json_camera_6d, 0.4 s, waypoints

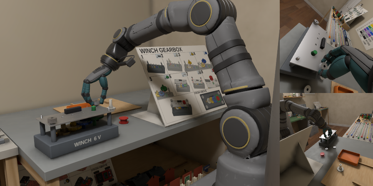R -138 26 797, 1 98 21, -93 9 -37, 18, tips 12 23 104, 20 54 105, 4 53 105. Base. Camera 290, -1 -98 -20
{"arm": {"position": [-0.138, 0.026, 0.797], "rotation": [0.376, 0.188, -0.907, -0.927, 0.090, -0.365], "gripper": 0.018, "thumb": [0.012, 0.023, 0.104], "index": [0.020, 0.054, 0.105], "middle": [0.004, 0.053, 0.105]}, "base": [0.000, 0.000, 0.000]}

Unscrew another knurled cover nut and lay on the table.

{"arm": {"position": [-0.136, 0.027, 0.797], "rotation": [-0.538, 0.181, -0.823, -0.843, -0.099, 0.529], "gripper": 0.025, "thumb": [0.013, 0.020, 0.104], "index": [0.020, 0.058, 0.105], "middle": [0.004, 0.058, 0.106]}, "base": [0.000, 0.000, 0.000]}
